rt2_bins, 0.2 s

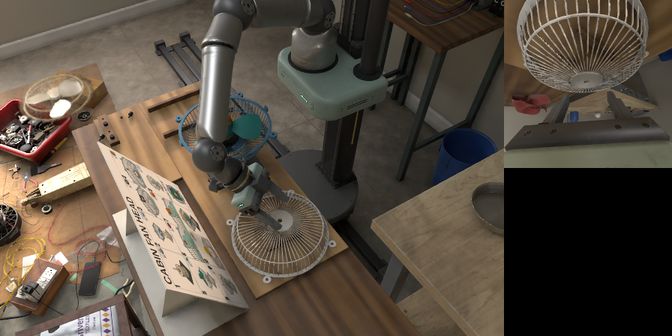R 442 491 929, -52 47 -71, -67 -74 0, 72. Base. Camera 744 1024 1797, -27 -60 -76, -89 45 -4

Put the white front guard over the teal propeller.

0 129 128 121 128 128 128 88 128 128 128
